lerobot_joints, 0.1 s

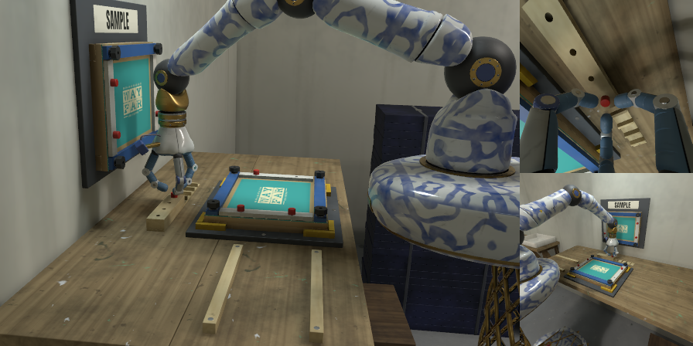R joints 5 62 -13 67 14 52 39, 636 -125 39, 0 0 -100, 52 -86 0, 26, tips 0 -21 133, 18 11 133, -18 11 132. Torso joints 572. Base. Camera 327 920 384, 11 -96 -27, -99 -12 3
{"j1.pos": 5.4, "j2.pos": 62.0, "j3.pos": -12.6, "j4.pos": 66.9, "j5.pos": 13.7, "j6.pos": 52.5, "j7.pos": 39.1, "grip.pos": 18, "thumb_x.pos": 0.0, "thumb_y.pos": -21.2, "thumb_z.pos": 132.5, "index_x.pos": 17.9, "index_y.pos": 10.5, "index_z.pos": 132.9, "middle_x.pos": -18.1, "middle_y.pos": 10.7, "middle_z.pos": 132.4, "t1.pos": 572.5, "forward.pos": 0.0, "left.pos": 0.0, "turn_left.pos": 0.0}

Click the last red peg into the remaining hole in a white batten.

{"j1.pos": 5.5, "j2.pos": 63.0, "j3.pos": -12.4, "j4.pos": 66.9, "j5.pos": 13.9, "j6.pos": 51.5, "j7.pos": 39.0, "grip.pos": 18, "thumb_x.pos": 0.0, "thumb_y.pos": -21.3, "thumb_z.pos": 132.6, "index_x.pos": 17.8, "index_y.pos": 10.6, "index_z.pos": 132.9, "middle_x.pos": -17.5, "middle_y.pos": 10.4, "middle_z.pos": 132.3, "t1.pos": 572.5, "forward.pos": 0.0, "left.pos": 0.1, "turn_left.pos": 0.0}
